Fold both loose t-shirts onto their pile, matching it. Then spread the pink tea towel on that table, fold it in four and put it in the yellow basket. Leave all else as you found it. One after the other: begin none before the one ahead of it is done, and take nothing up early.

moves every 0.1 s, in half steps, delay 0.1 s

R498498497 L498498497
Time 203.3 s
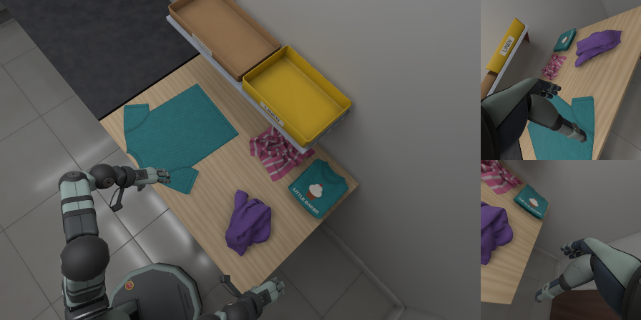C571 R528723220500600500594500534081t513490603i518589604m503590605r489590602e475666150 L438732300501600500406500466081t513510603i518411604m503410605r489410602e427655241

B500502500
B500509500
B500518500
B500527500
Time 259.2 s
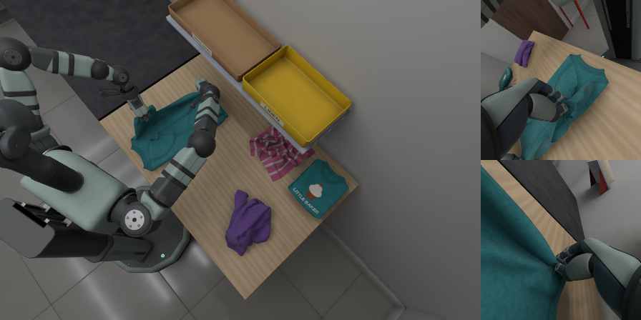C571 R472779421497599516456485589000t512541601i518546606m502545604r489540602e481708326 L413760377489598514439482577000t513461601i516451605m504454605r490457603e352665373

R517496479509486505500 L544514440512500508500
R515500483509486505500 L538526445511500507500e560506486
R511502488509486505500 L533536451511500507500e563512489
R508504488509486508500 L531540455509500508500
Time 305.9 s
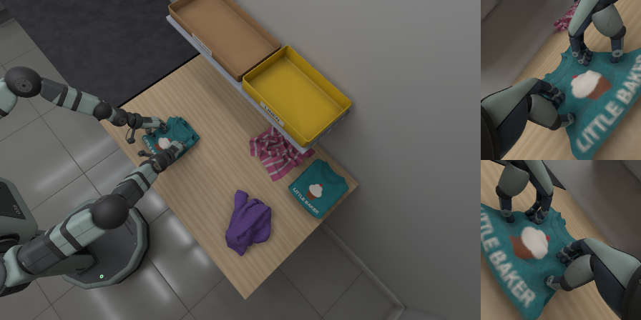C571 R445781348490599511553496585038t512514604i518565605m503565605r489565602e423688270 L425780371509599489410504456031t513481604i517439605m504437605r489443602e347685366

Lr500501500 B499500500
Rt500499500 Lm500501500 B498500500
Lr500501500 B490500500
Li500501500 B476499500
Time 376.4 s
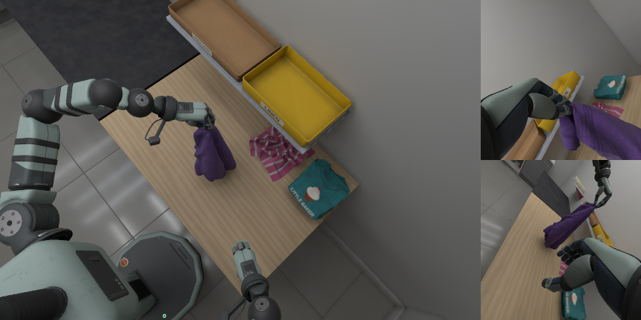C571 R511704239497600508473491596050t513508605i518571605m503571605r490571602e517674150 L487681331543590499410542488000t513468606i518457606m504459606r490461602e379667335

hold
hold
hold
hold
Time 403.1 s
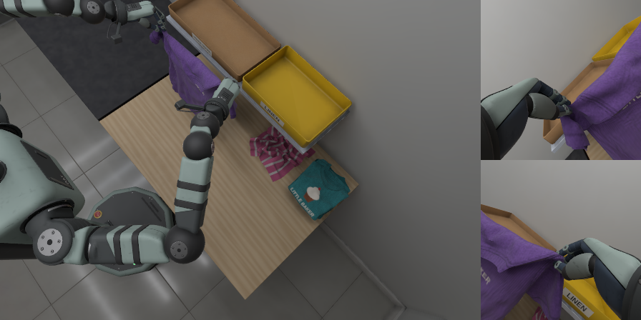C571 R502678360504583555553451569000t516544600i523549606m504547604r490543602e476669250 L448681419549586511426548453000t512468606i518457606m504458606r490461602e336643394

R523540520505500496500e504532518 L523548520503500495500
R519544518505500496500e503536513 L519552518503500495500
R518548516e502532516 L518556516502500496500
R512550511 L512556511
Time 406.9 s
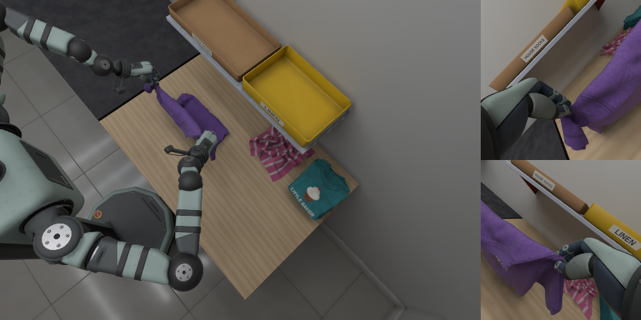C571 R480731339490592537560476577000t516544600i523549606m504547604r490543602e474687232 L429733399529596498418524448000t512468606i518457606m504458606r490461602e334658401

R466540471492500506500 L468538472493500508500
R465542469492500506500 L468540472493500508500
R465542469492500506500 L468538472496500508500
R466540471492500506500 L468536472496500508500
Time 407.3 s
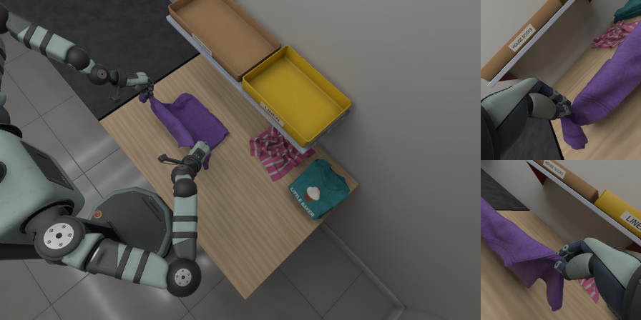C571 R472740332485594531561484578000t516544600i523549606m504547604r490543602e473689228 L422742394523597494417517447000t512468606i518457606m504458606r490461602e333661402

R465542469492500506500 L466540471495500509500
R465542469492500506500 L466540471495500509500e499524506
R466542471492500506500 L468538469495500507500e504524505
R466540471494498505500 L469538471495500507500e505520503
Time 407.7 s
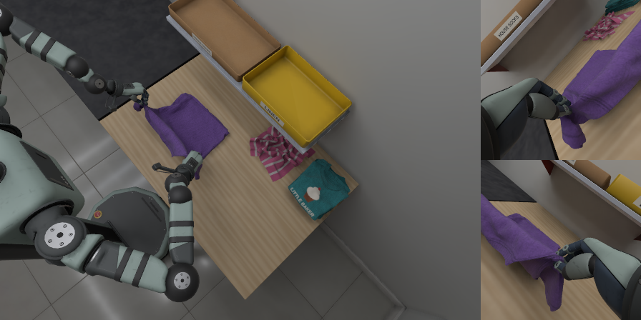C571 R465750326481595526561491578000t516544600i523549606m504547604r490543602e471691226 L415750387517598490416509447000t512468606i518457606m504458606r490461602e333665403

R465540469491498505500 L466538471495500509500
R464540467488500504500 L465538469495500509500
R464540467488500504500 L466538471495500509500
R464538470487500503500 L466538471493502511500
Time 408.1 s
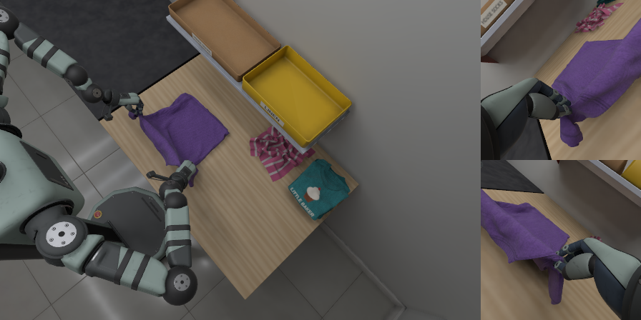C571 R458759319477596519561499579000t516544600i523549606m504547604r490543602e470693225 L408759381511598486416502446000t512468606i518457606m504458606r490461602e334669403

R464538470486500501500 L465538469492502512500
R464538470486500501500e497520512 L465538469493500511500
R464538467484500502500e499520511 L465540469493500511500
R464538467484500502500e500518516 L465540469494500512500
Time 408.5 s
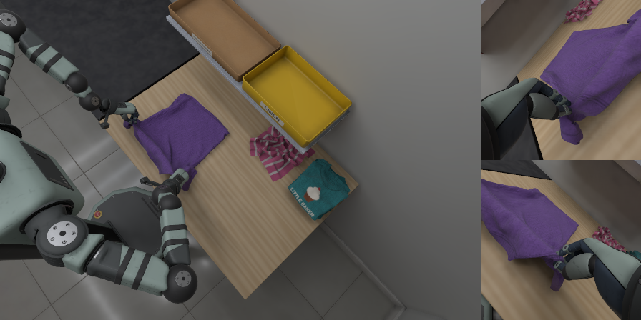C571 R449769311475597507561510579000t516544600i523549606m504548604r490543602e470697226 L400769373501598480416491447000t512468606i518457606m504458606r490461602e336673404

R466538471486498501500 L469538471496500511500
R469536474489498499500 L470536472497500510500
R474532477492500499500 L474532477501500507500
R480524485494500499500 L481524482501500504500
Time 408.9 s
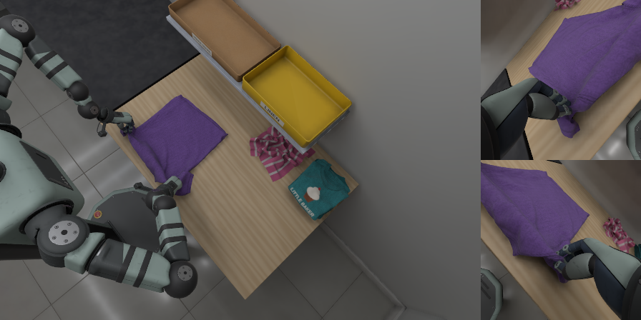C571 R443776306476597499560516578000t515544600i523549606m504548604r490543602e470700228 L394776368495598478417484447000t512468606i518457606m504458606r490461602e341677404

R487516490m500493497 L487514487
R493506495 L493506495501500502500
Ri494481492
hold
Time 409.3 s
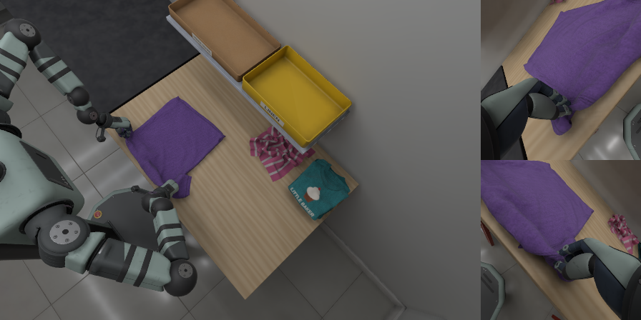C571 R441779304476597497560518578000t515545600i522549606m503548604r490543602e470702228 L392779366493598479417483447000t512468606i518457606m504458606r490461602e342679403

Ri496480491r500499500 L499498498
R499498498
Rt503516491
R500500500m501492496
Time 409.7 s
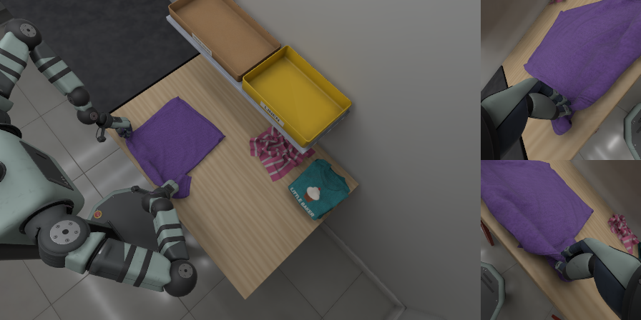C571 R441779304476597497560518578000t514545600i519551607m503548605r490543602e470701228 L392779366493598479417483447000t512468606i518457606m504458606r490461602e342679403

hold
hold
hold
hold
R499492498 L499494498
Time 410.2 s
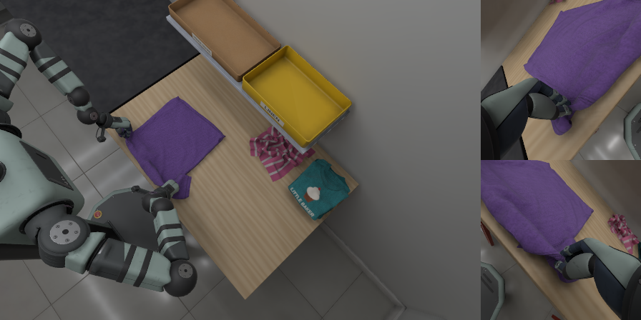C571 R441779304476597497560518578000t515545600i519551607m503548605r490542602e470702228 L392779366493598479417483447000t512468606i518457606m504458606r490461602e342679403

R498484497497500500500 L499486498498502501500
R496478498 L499476498
R493472498497500502500 L499472498498500504500e502478499
R489470496497500505500 L498470494497500505500e505472496
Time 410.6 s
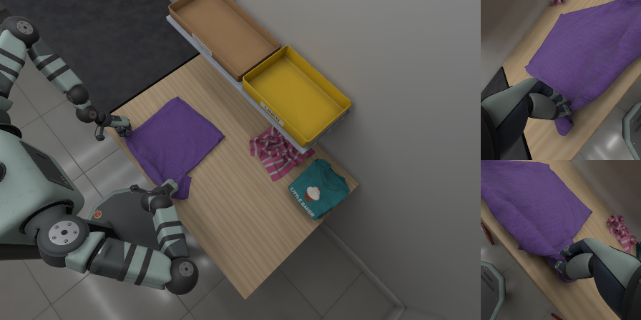C571 R441774304474596495560520577000t515545600i519551607m503548605r490542602e471699230 L392774366491597478417480448000t512468606i518457606m504458606r490461602e342675403

R486470496494500505500 L497470492495500507500e512468496
R484470492492500506500 L493470491495500509500e513468494
R483474488491500507500 L490474487494500512500e513472494
R480480485488500507500 L486478483494500512500e519472492
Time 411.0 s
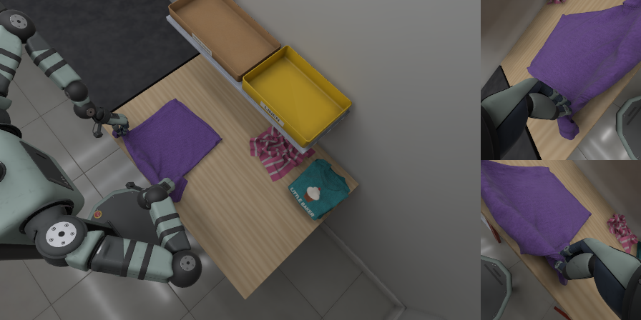C571 R438768302470595490559526576000t515545600i519551607m503548605r490542602e473696235 L391769364485595474418473449000t512468606i518457606m504458606r490461602e344669402

R479482483488498507500 L484480482493500511500e517474492
R482486487492498506500 L485486484495500509500
R486490488495500504500 L488492489497502505500
hold
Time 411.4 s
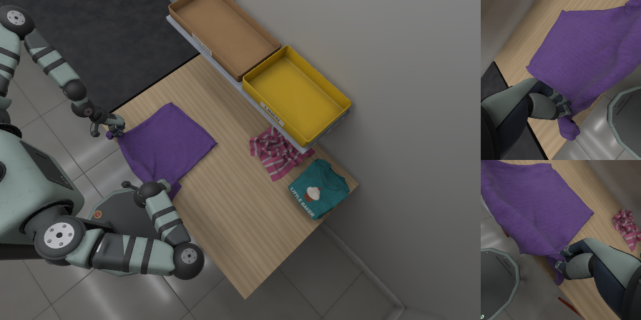C571 R434765299466593484558534574000t515545600i520551607m503548605r490542602e475693239 L388765360479593470420466450000t512468606i518457606m504458606r490461602e347664401

R496498498498500501500 L496498498
hold
hold
hold
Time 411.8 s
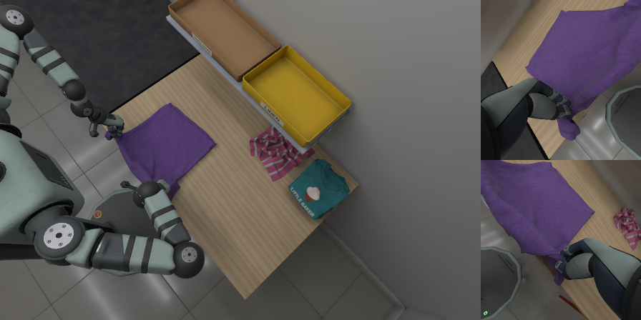C571 R434765299466592484558535574000t515545600i520551607m503548605r490542602e475693240 L387765361479593470420466451000t512468606i518457606m504458606r490461602e346664401

hold
hold
L502500499
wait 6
R496500498 L492500493498500501500
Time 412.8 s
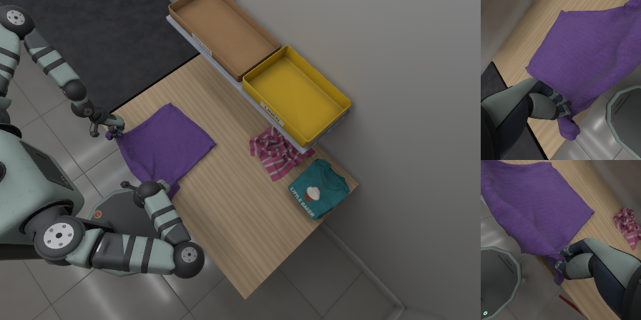C571 R434765299466592484558535574000t515545600i520551607m503548605r490542602e475693240 L388765361479593470420466451000t512468606i518457606m504458606r490461602e347664401

R495500497498500501500 L486500488498498504500
R492504496495500504500e499510506 L482504484497498505500
R492508496494500505500 L481508482497500505500
R492512496495500504500 L482512484497500505500
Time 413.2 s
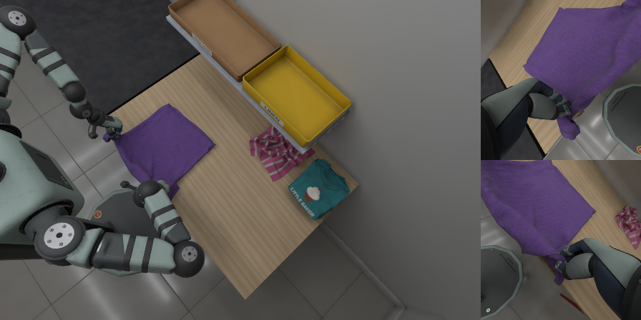C571 R433766298463591481557538573000t515545600i520551607m503548605r490542602e475695241 L385766358476592468422462451000t512468606i518457606m504458606r490461602e348665401

R493516495497500502500 L488514489498500504500
R495522497 L492520493
R495526497502500499500 L495526497
R498528497 L498528497500500497500
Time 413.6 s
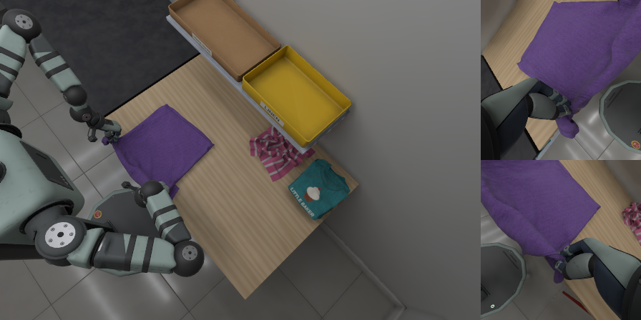C571 R432771298463591480556539573000t515545600i520551607m503548605r490542602e474697240 L383771356474591467422460451000t512468606i518457606m504458606r490461602e350669401

R498528497503500498500 L498528497502500496500
R499524498 L497524500
R499518498 L499518498502500499500
L499510498
